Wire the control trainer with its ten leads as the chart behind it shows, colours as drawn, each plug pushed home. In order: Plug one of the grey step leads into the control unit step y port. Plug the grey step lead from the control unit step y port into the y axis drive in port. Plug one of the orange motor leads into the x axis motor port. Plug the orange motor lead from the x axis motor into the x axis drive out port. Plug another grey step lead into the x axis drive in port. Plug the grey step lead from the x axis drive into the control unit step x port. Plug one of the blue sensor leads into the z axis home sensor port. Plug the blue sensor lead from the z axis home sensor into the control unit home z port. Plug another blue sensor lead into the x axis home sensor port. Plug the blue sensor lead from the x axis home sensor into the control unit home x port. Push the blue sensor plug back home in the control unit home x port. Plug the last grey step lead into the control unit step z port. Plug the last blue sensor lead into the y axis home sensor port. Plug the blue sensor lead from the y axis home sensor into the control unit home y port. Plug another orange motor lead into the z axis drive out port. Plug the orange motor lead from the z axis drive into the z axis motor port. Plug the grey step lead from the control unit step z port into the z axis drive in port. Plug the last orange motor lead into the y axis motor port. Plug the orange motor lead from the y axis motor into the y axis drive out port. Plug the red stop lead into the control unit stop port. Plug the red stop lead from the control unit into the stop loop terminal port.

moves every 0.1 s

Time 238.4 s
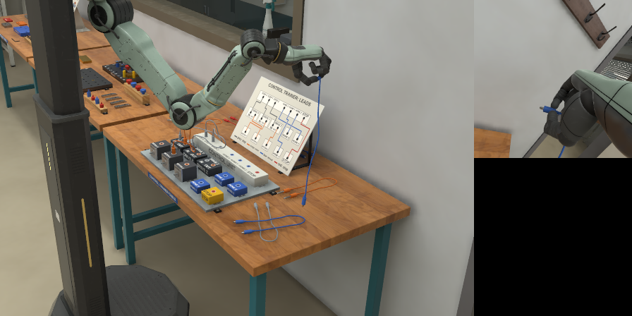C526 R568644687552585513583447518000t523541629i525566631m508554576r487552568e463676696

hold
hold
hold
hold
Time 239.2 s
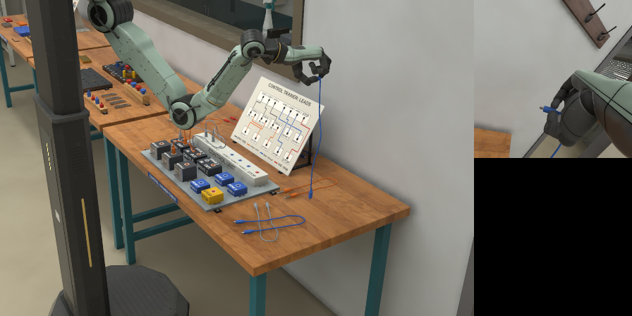C526 R568644687552585513583447518000t523541629i525566631m508554576r487552568e463676696

hold
hold
hold
hold
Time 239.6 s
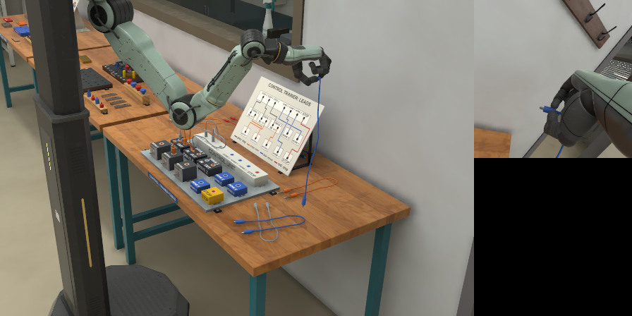C526 R568644687552585513583447518000t523541629i525566631m508554576r487552568e463676696

hold
hold
hold
hold
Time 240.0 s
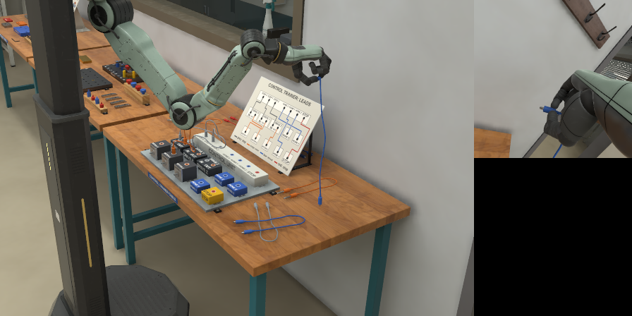C526 R568644687552585513583447518000t523541629i525566631m508554576r487552568e463676696

hold
hold
hold
hold
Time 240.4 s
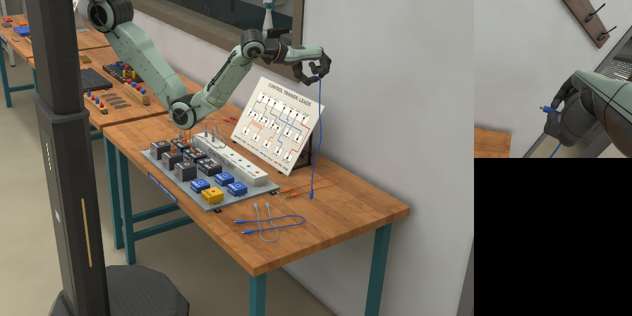C526 R568644687552585513583447518000t523541629i525566631m508554576r487552568e463676696

hold
hold
hold
hold
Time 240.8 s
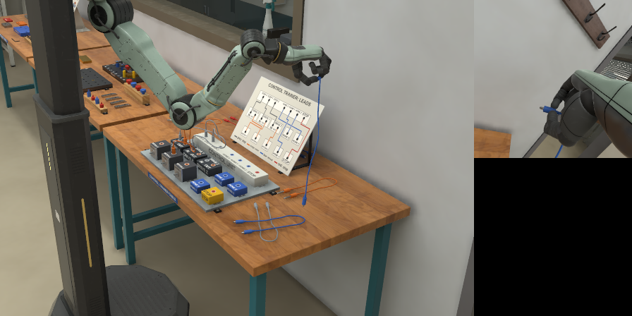C526 R568644687552585513583447518000t523541629i525566631m508554576r487552568e463676696

hold
hold
hold
hold
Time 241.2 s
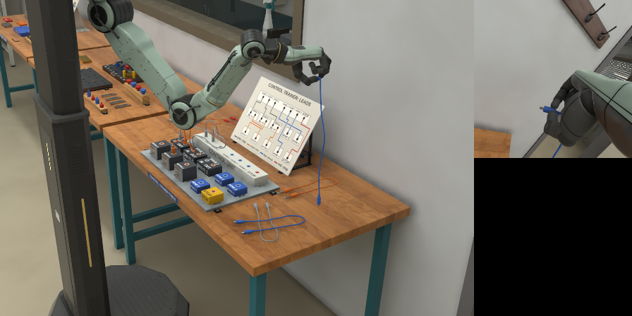C526 R568644687552585513583447518000t523541629i525566631m508554576r487552568e463676696

hold
hold
hold
hold
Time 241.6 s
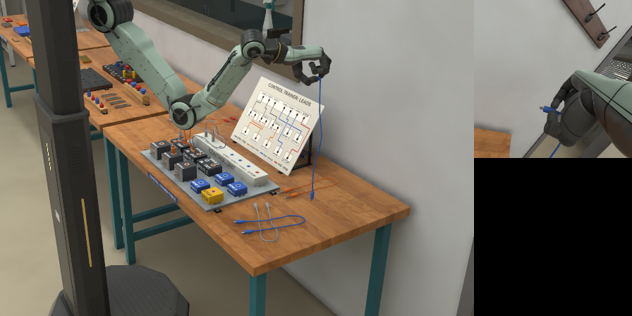C526 R568644687552585513583447518000t523541629i525566631m508554576r487552568e463676696

hold
hold
hold
hold
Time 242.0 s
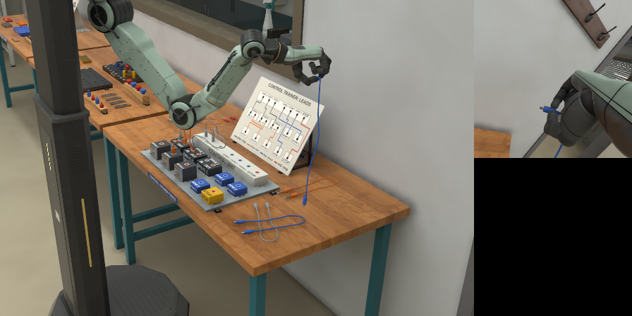C526 R568644687552585513583447518000t523541629i525566631m508554576r487552568e463676696

hold
R502500501
R505501503500499501500
R508502507500498503500
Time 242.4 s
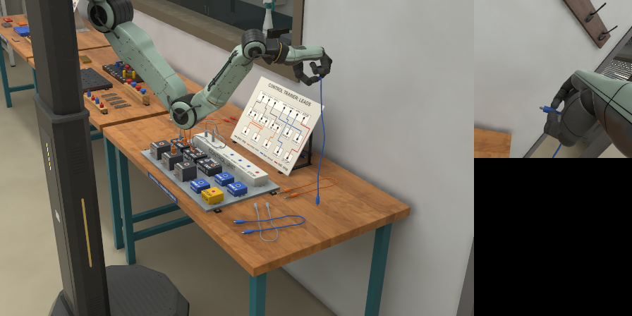C526 R569645688551585513583447518000t523541629i525566631m508554576r487552568e464675696

R511502510501497504500
R515503513501496506500
R519504517501495508500
R521507519502495510500i501494496
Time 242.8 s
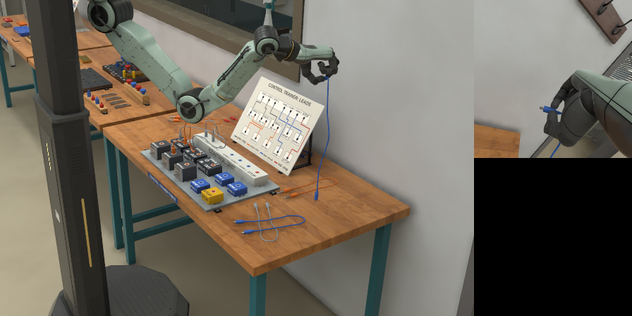C526 R575646694542589518586455523000t523541629i525566631m508554576r487552568e470669698

R521512519502494512500t501507497i502493495
R517517516502494513500t501508497i502492495
R510520513502495513500t501509496i502491495
R499523508501496512500t501510495i502490494
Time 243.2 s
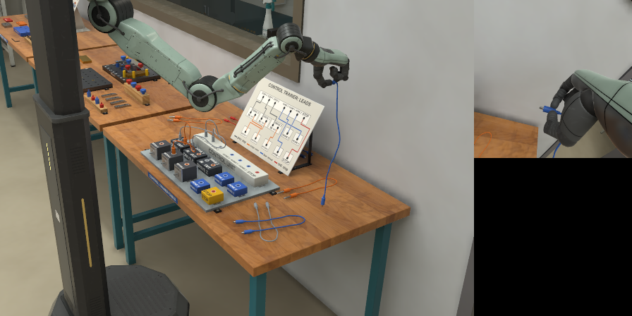C526 R581654701522595523591472529000t523541629i525566631m508554576r487552568e479660699

R489526503500497510500t501512495i502489494
R479527500499498508500t501510496i501490495
R472527498499499507500t501509496i500491495
R466526496498499505500t500507496i499492495
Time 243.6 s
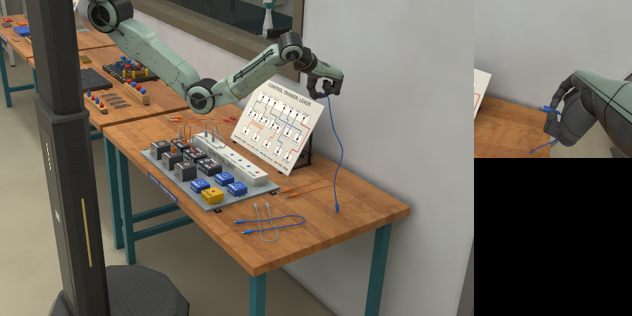C526 R573666702508597523593484533000t523542629i526566631m508554576r487552568e475665700

R462525495497499505500t501509496i501491494
R462526495498500505500i501490494
R463527496498500505500t501511495i502489493
R466527496499500506500
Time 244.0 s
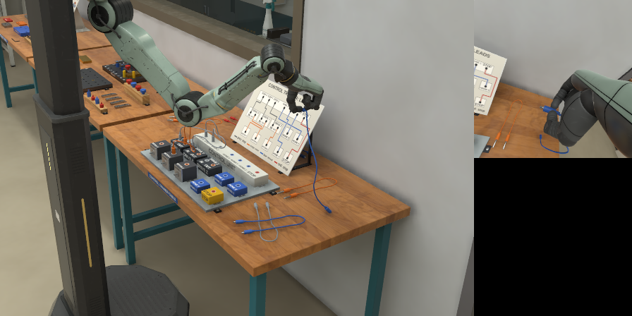C526 R556678699502598520594491533000t523541629i525566631m508554576r487552568e465676701

R469525496500500506500
R475521497500500505500
R481516498500500504500
R487511499500500503500
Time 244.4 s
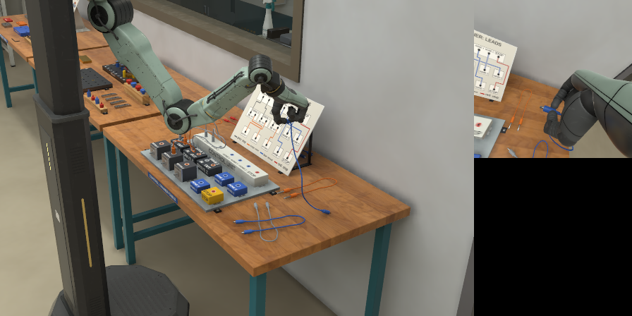C526 R544687698495598519594498533000t523542629i525566631m508554576r487552568e457683702

R492507499500500502500t501508496i502492495
Rt500505498i501494497r500500499
hold
hold
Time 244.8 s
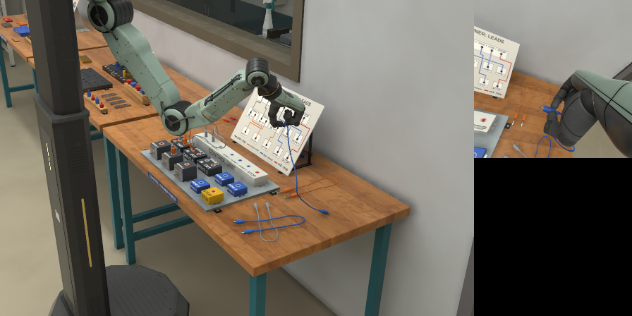C526 R542689698494598519594499533000t523541629i525566631m508554576r487552567e456684702

hold
R501500501
B498500500
R502500502 B497500500
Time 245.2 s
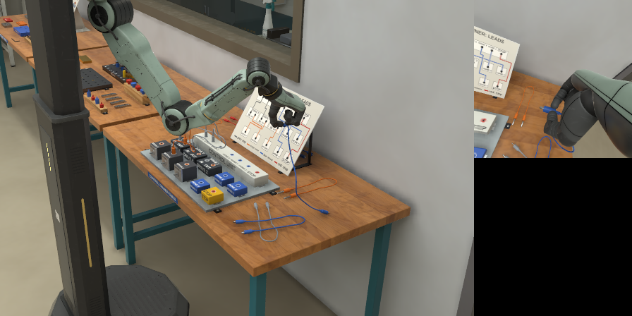C526 R542689698494598519594500533000t523541629i525566631m508554576r487552567e456684702

R503499502 B496500500
R504499502 B495500500
R505500503 B494500500
R506500504 B493500500
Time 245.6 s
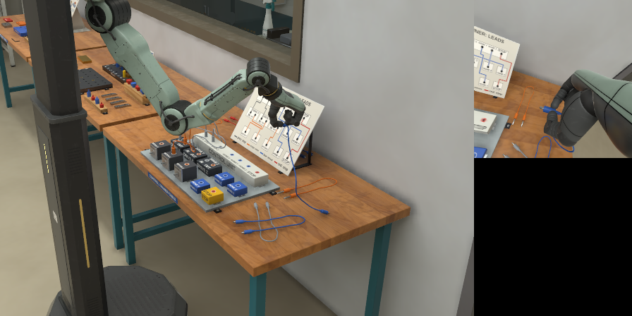C526 R542689698494598519594500533000t523541629i525566631m508554576r487552567e455683702

R507499505 B492500500
R508499505 B491500500
R508500505 B490500500
R509500505 B489500500
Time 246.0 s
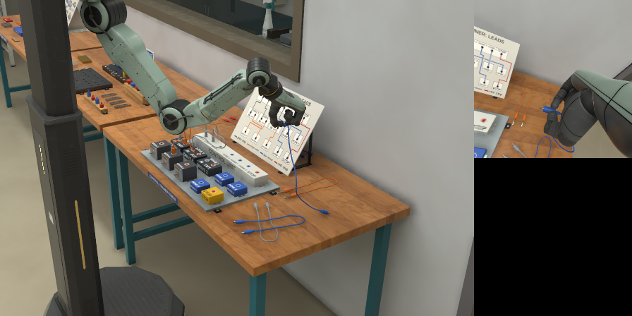C526 R543689698494598519594500533000t523541629i525566631m508554576r487552567e454682701

R510500506 B489500500
R510499507 B488500500
R511500507 B487500500
R512500507 B486500500
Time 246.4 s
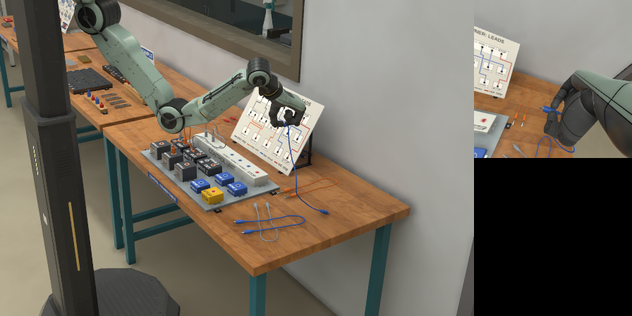C526 R543689698493598519594500533000t523541629i525566631m508554576r487552567e452680699

R512499507 B486500500
R512499508 B485500500
R513500509 B485500500
R514500508 B484500500
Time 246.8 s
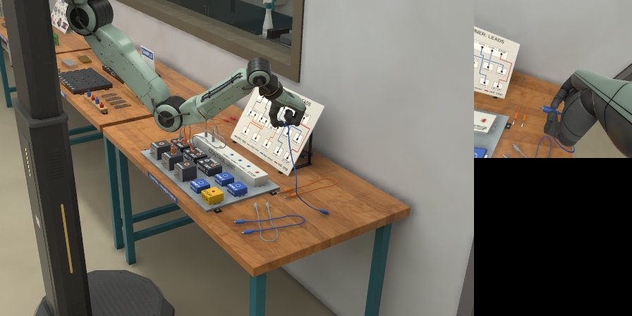C526 R543689698493598520594500533000t523541629i525566631m508554576r487552567e450678697

R514499508 B484500500
R514499509 B484500500
R515500509 B483500501
R514500509 B483500501
